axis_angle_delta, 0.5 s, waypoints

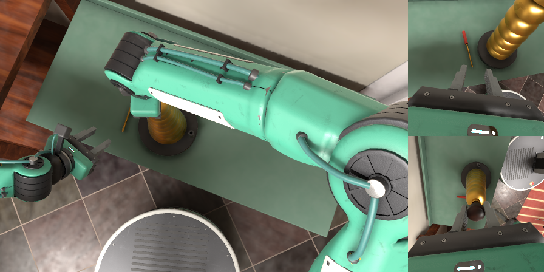R 542 13 345, 0 0 -100, -100 -8 0, 32. L 473 165 157, 54 -35 -77, -56 -83 0, 38. Base. Camera 368 -99 1081, 14 1 -99, 9 -100 1

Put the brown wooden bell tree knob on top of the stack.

right position: 0.0 -0.1 0.0; rotation: -0.01 0.02 -1.00 2.7; gripper: 4.3
left position: 0.0 0.0 0.0
base: 0.0 0.0 0.0
